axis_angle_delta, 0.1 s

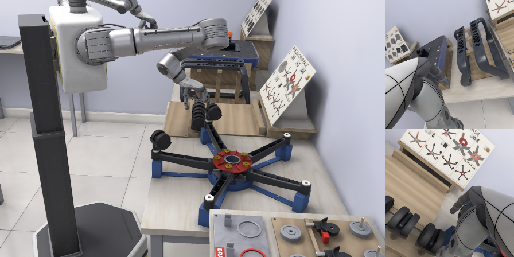R 523 -85 928, 12 -6 -99, 90 -42 14, 53, tips 11 4 134, 16 98 136, 7 47 80, -11 44 71. L 486 520 1093, 0 0 -100, -100 0 0, 53, tips 11 -4 134, 17 -98 136, 7 -47 80, -11 -44 71. Base. Camera -138 -1511 1620, 36 81 -46, 92 -39 4

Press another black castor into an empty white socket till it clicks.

right position: 0.0 0.0 -1.8; rotation: 0.73 -0.67 0.15 0.1; thumb: 0.0 0.0 0.0; index: 0.0 0.0 0.0; middle: 0.0 0.0 0.0; ring: 0.0 0.0 0.0
left position: 0.0 0.0 0.0; gripper: 5.3; thumb: -0.1 0.0 0.0; index: 0.0 0.0 0.0; middle: 0.0 0.0 0.0; ring: 0.0 0.0 0.0
base: 0.0 0.0 0.0
